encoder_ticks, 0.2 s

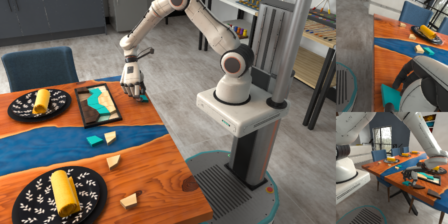R joints 64 44 93 -125 -88 81, 336 -371 13, -19 16 -97, 65 76 0, 22, tips 24 36 155, 24 97 156, 9 62 101, -14 57 90, -30 56 81. Torso joints 504. Base. Camera 897 762 798, -44 -69 -57, -84 54 0
2777,2553,3102,623,1050,2966,22,24,36,155,24,97,156,9,62,101,-14,57,90,-30,56,81,504,0,0,2048

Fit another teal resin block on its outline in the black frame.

2777,2550,3103,624,1048,2968,7,24,44,153,25,89,154,9,62,96,-14,57,86,-29,57,78,505,0,0,2048
